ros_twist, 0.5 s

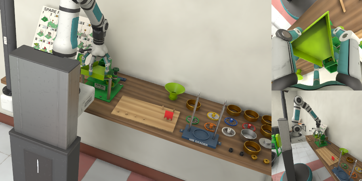R 419 5 193, 0 -1 -100, 100 -1 0, 116, tips 0 -72 146, 63 -20 147, 38 50 147, -39 51 147, -64 -19 147. Base. Camera -1106 -655 1119, 82 22 -53, 34 -93 13

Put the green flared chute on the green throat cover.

twist: {linear: {x: 0.019, y: 0.001, z: -0.018}, angular: {x: 0.01, y: -0.01, z: 0.00}}
gripper: {position: 0.101}
thumb: {thumb_x: 0.000, thumb_y: 0.000, thumb_z: 0.000}
index: {index_x: 0.000, index_y: 0.000, index_z: 0.000}
middle: {middle_x: 0.000, middle_y: 0.000, middle_z: 0.000}
ring: {ring_x: 0.000, ring_y: 0.000, ring_z: 0.000}
little: {little_x: 0.000, little_y: 0.000, little_z: 0.000}
cmd_vel: {linear: {x: 0.000, y: 0.000}, angular: {z: 0.000}}
